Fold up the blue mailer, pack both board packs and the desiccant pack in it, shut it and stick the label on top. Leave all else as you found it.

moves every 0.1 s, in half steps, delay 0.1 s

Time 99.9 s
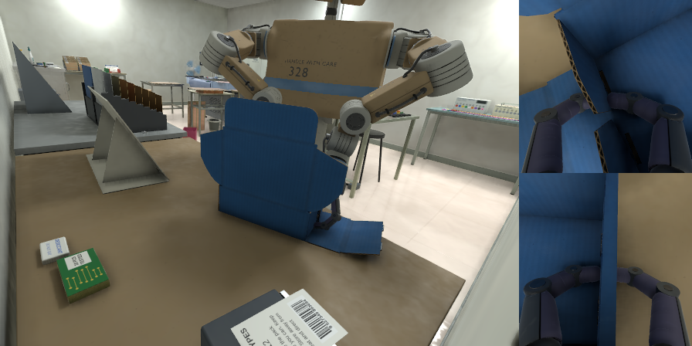C524 R486589408470580448411496545005t500488628i500509628e468496453 L537590378470579447434523572001t500509628i500492630e597496399

hold
Ri500490495
R500522500t500505497i500487493 L505518505t500491495i500518489
R500516500t500509495i500482489 L503512503t500497498i500507497
R500512500 L501506502t500501500i500499500
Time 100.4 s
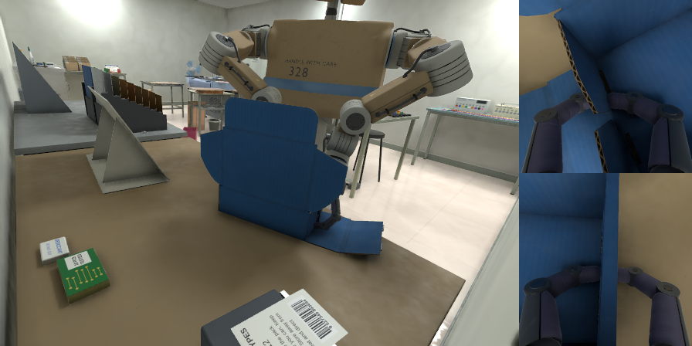C524 R486589408471581449411496545005t500488628i500510629e467496453 L537590378470579447434523572001t500509629i500492630e597496399

R502510499t500511494i500480488 L501498502t500503500i500497500
L501492502t500506500i500495500
L501484502t500519502i500482499
L499478502501498502500t500525501i500477499
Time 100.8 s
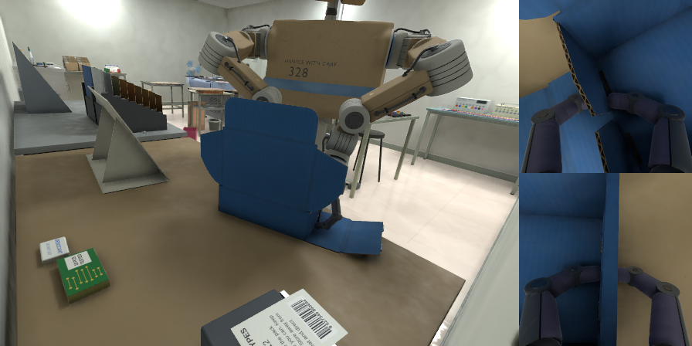C524 R486589408471581449411496545004t500489628i500510629e467496453 L537589378471580447436525573006t500511628i500489631e597495399

L496476501516478512500t500517502i500482500
R500512500 L492476502533456522500i500491500
L492476502541446529500t500500501
L494474502543442532500
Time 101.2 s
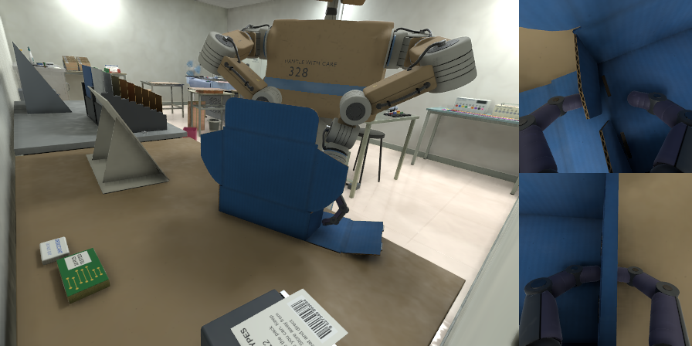C524 R487589408471581448411496544004t500489628i500510629e467496453 L536585378471583451424511564048t500533631i500469630e599494398

L498472501545442532500
L502466501544444528500t500499499
L509452504545444521500t500500499
L518442506548444517500
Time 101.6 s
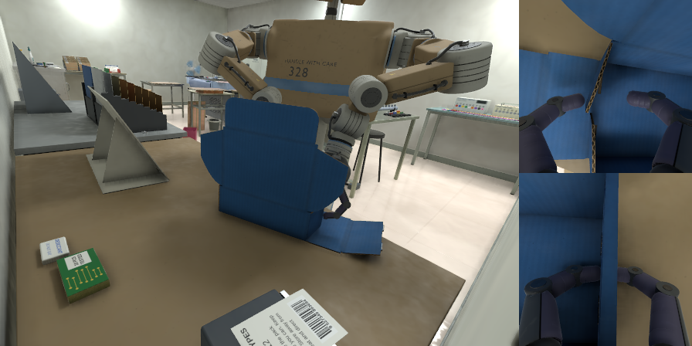C524 R487589408471581448411496544004t500489628i500510629e467496453 L535579379469589467406476524047t500532631i500469630e606494396

L527454508548440510500
L533474506545438505500
L542486502544436501500
L548492496543436499500
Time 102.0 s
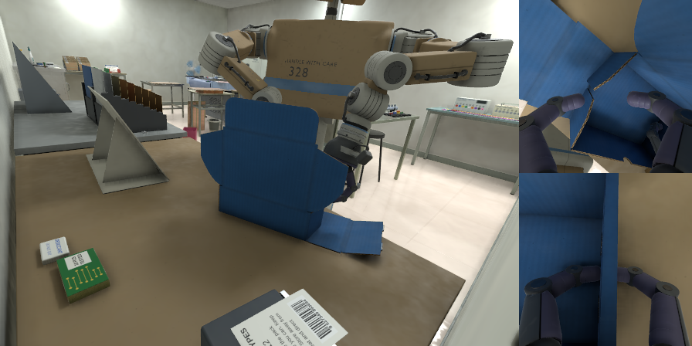C524 R487589408471581448411496544004t500489628i500510629e467496453 L541570380471594484409467473047t500533630i500468630e612491395

L554496492543434499500
L557496489541434498500
L559498489537434492500e524484498
L559500489534436487500e511466495
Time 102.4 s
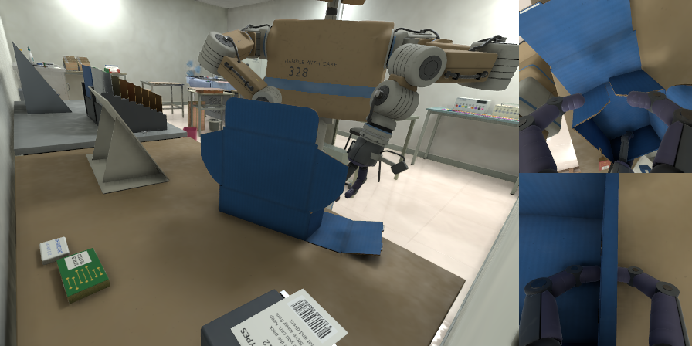C524 R487589408471581448411496544004t500489628i500510629e467496453 L552570379474596501435483426048t500533630i500468630e619492395

L566504483529432478500e499458498
L569508480525434471500e481466499
L565516481524434467500e463474499
L553524482525436469500e449492503
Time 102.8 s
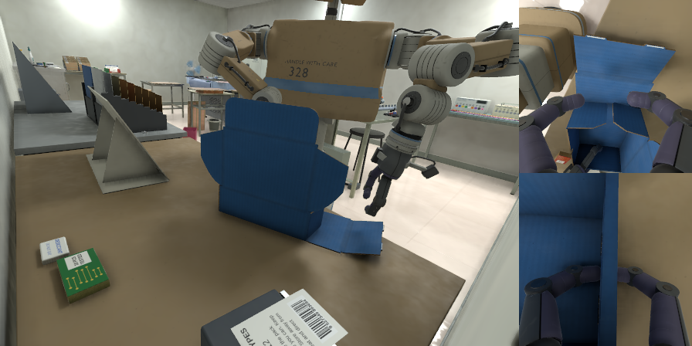C524 R487589408471581448411496544004t500489628i500510629e467496453 L566571376484598513478509403048t500533630i500468630e620485394

L535540485521436476500e449520503
L516554490512442484500
L503560495506456490500
L496558499501472496500
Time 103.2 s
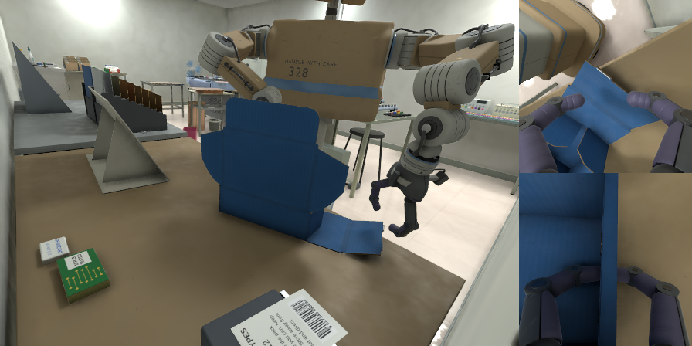C524 R487589408471581448410496544004t500489628i500509629e467496453 L574579373492597523526524406048t500533630i500468630e612488395

L494534502498486501500
hold
hold
hold
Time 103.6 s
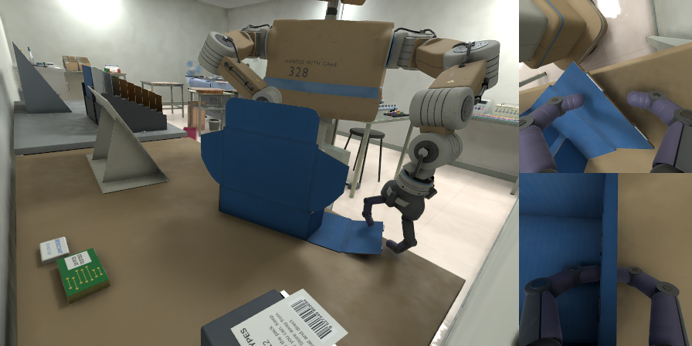C524 R487589408471581448410496544004t500488628i500509629e467496453 L574588373490597522539525411048t500533630i500468630e609494396

L501486502
L499472502500504500500
L491456504498518509500
L478448510495536522500
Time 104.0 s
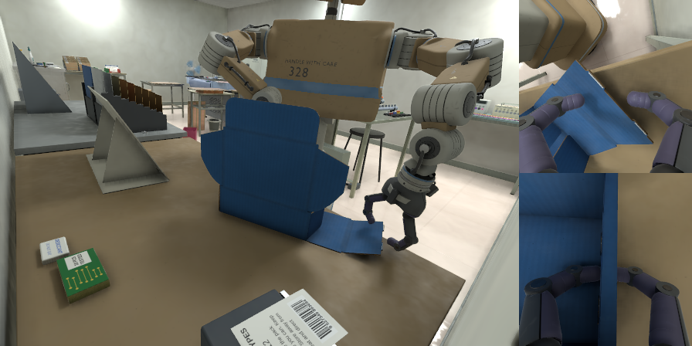C524 R487589408471581448410496544004t500488628i500509629e467496453 L574586372490597522538524411048t500533630i500468630e610492395

L456456515490548534500
L438474522488552540500
L427492523486554541500
L430508524484556541500
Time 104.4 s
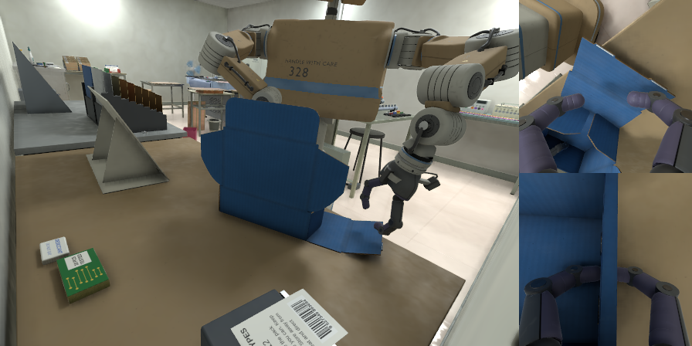C524 R487589408471581448410496544004t500488628i500509629e467496453 L565577375477595521503522403048t500533630i500468630e618488395

L440530522481556540500
L450546521480552534500
L450548523485532521500
L444540531
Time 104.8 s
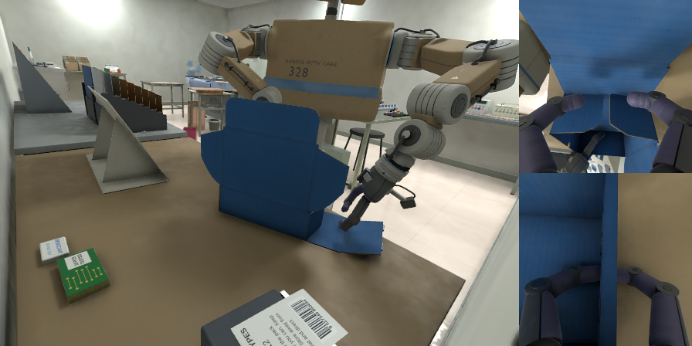C524 R487589408471581448410496544004t500488628i500509629e467496453 L551583379460589521460504408048t500533630i500468630e618494395

L435522536499500502500
L427510538
L427504538
L430500535
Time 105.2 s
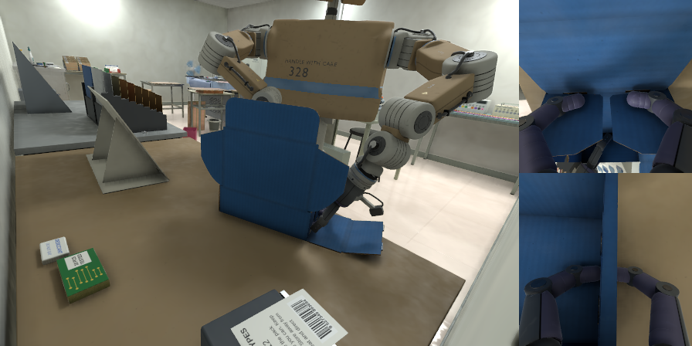C524 R487589408471581448410496544004t500488628i500509629e467496453 L538589385458588521456500410048t500533630i500468630e609499397

L444498529
L462498522
L483498515
L497496511
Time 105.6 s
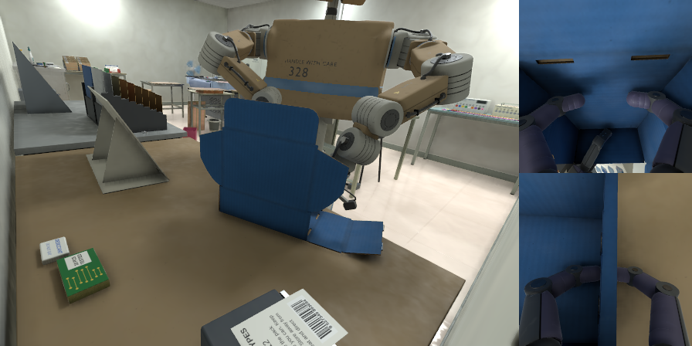C524 R487589408471581448410496544004t500488628i500509629e467496453 L527589390458588521456500410047t500532630i500469630e600501399

L513494501i500499501
L530490488i500498501
L560482470
L582474458499498498500i500498500
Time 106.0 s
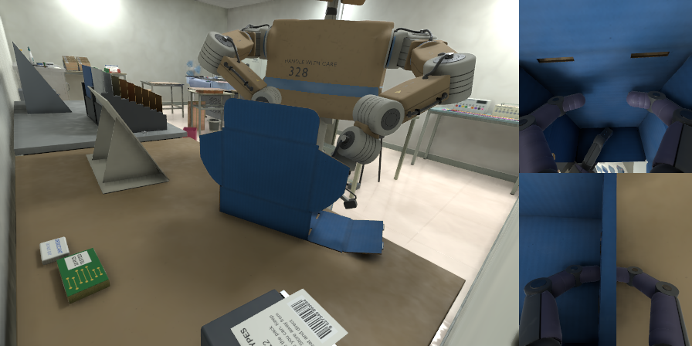C524 R487589408471581448410496544004t500488628i500509629e467496453 L529588390458588521456500410047t500532630i500469631e602500398

L588464456504486493500
L581462462509474485500i500500499e551462489
L584464464509462479500
L588472467512458474500
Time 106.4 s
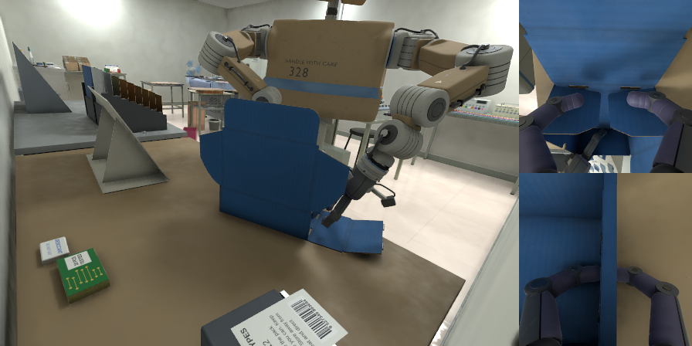C524 R487589408471581448410496544004t500488628i500509629e467496453 L546582381460590519465504406049t500532630i500467631e616494395

L584482472513456470500
L572494481514458465500
L563498488515458463500
L558502491515460463500
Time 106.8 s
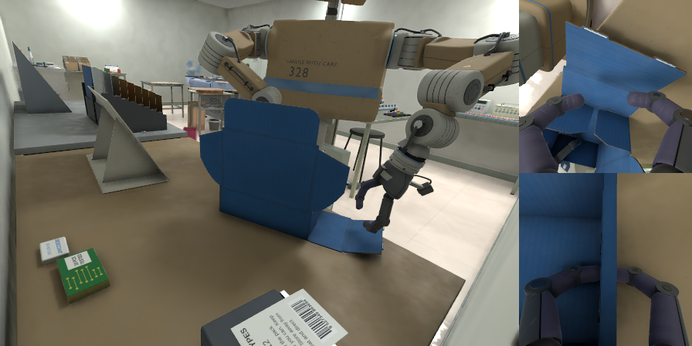C524 R487589408471581448410496544004t500488628i500509629e467496453 L563578376471594517494516401048t500533630i500468630e622489395

L540512494514460467500
L522524496510464475500
L508536500506472484500
L501540502502484493500
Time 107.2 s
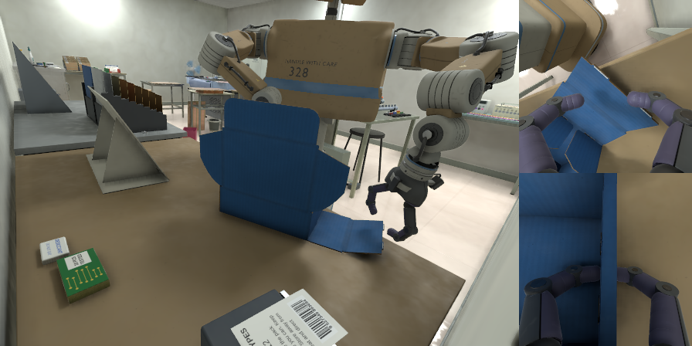C524 R487589408471581448410496544004t500488628i500509629e467496453 L574582373489597522532524408048t500533630i500468630e614490395

L498528501499492498500
hold
hold
hold
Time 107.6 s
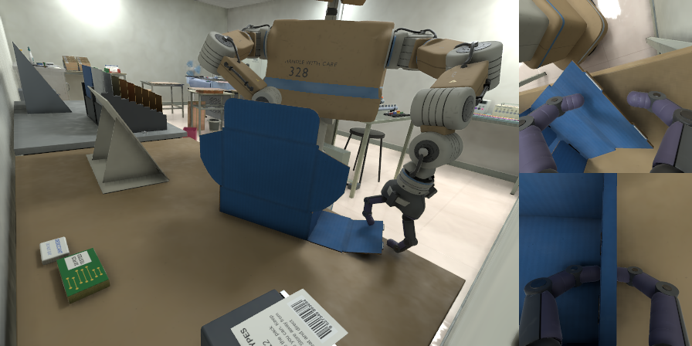C524 R487589408471581448410496544004t500488628i500509629e467496453 L574588373490597522540524411048t500533630i500468630e610494396

hold
hold
L499496504
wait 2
L499498502
hold
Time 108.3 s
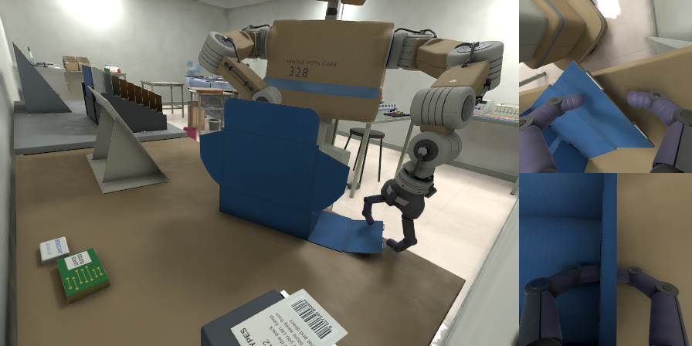C524 R487589408471581448410496544004t500488628i500509629e467496453 L574587373490597522539524411048t500533630i500468630e611494396

L497498505
L493502512
L486506518500498500500
L476506521
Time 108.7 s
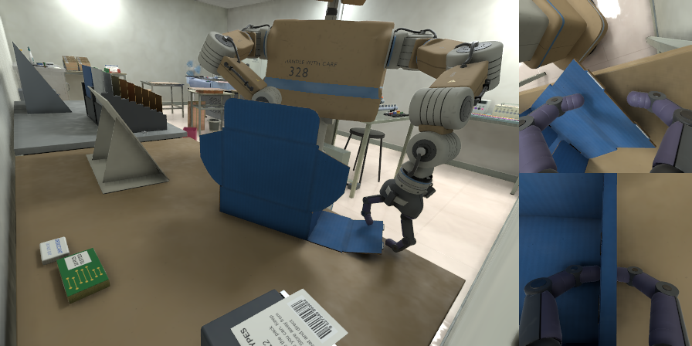C524 R487589408471581448410496544004t500488628i500509629e467496453 L573588374490597522539524411048t500533630i500468630e610494396

L470498520499500504500
L475480523501506529500
L486462524501512553500
L495448528497518552500
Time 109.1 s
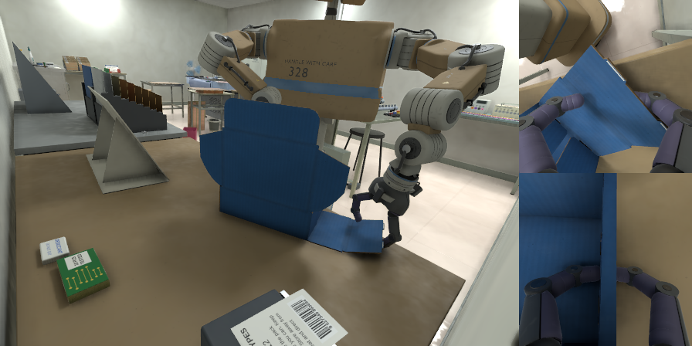C524 R487589408471581448410496544004t500488628i500509629e467496453 L568588378483596522536527411048t500533630i500468630e615495396

L496446534491524537500
L492466539486528524500
L488486540482530519500t500499500
L487484538481534515500
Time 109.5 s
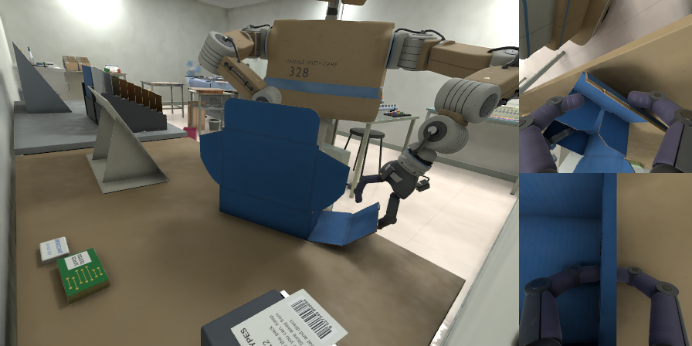C524 R487589408471581448410496544004t500488628i500509629e467496453 L566579383461589522516530406049t500533630i500468630e635495398

L486472533480540511500t500498500
L480464526478548510500e495472495
L475464523475552508500
L468468521473556507500
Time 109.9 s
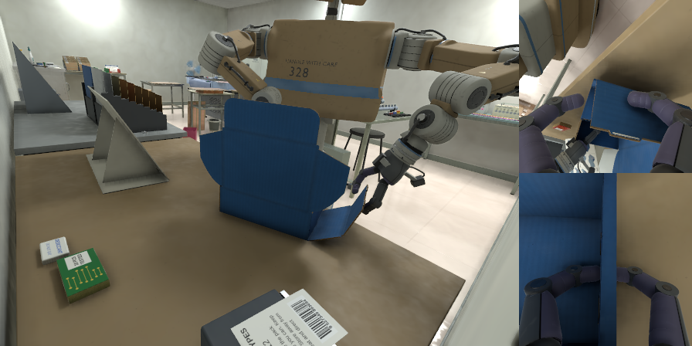C524 R487589408471580448410496544004t500488628i500509629e467496453 L563574391458589520483514402048t500533630i500468630e638492398

L466474521472556503500
L462480520467558500500
L458486519462558497500
L455492516457558495500
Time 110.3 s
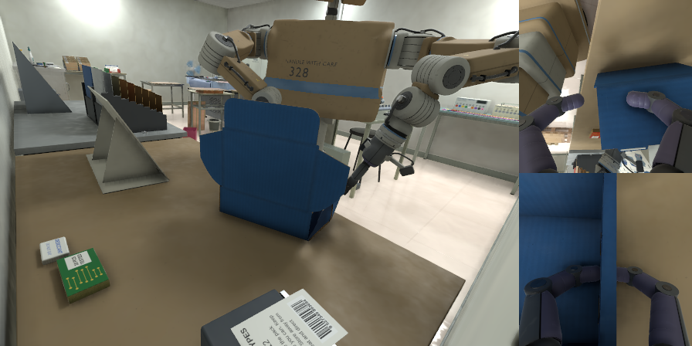C524 R487589408471581448410496544004t500488628i500509629e467496453 L556569394463591517445493417047t500532630i500468630e631487396

L455498512455556493500
L458504507451556494500
L463508501450556499500
L468512498450554505500t500501501e468496502
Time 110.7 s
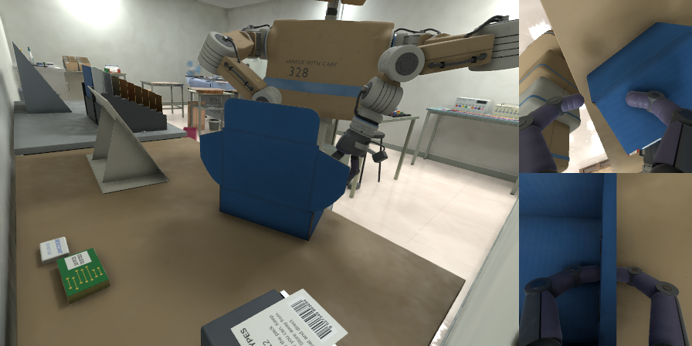C524 R487589408471581448410496544004t500488628i500509629e467496453 L548569396471596502418476447047t500531630i500468630e617482394

L472516495447552510500t500502502
L475518492446550514500t500503502
L479520489444548517500t500504503
L484518488447540512500
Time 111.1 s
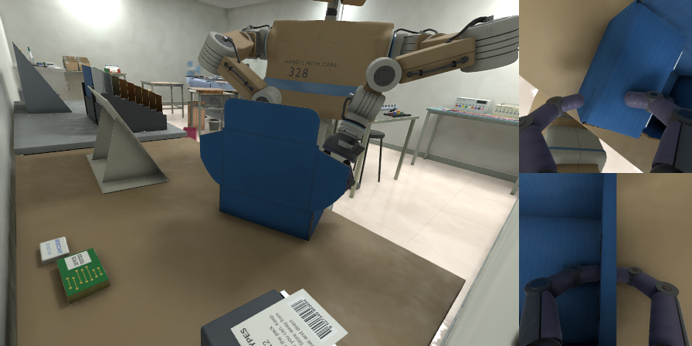C524 R487589408471581448410496544004t500488628i500509629e467496453 L541572393462589476408461501045t500530629i500468630e614484394

L486516487450534507500
L492510492469520502500
L499504496488506501500
hold
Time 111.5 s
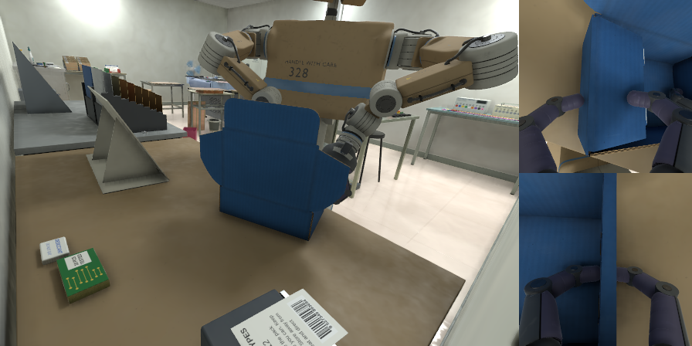C524 R487589408471581448410496544004t500488628i500509629e467496453 L538574391450577461414462535048t500533631i500468630e616491395

hold
L499512498493502487500t500495500i500505500
L496520493485506473500t500495499
L496522491481504468500t500500499
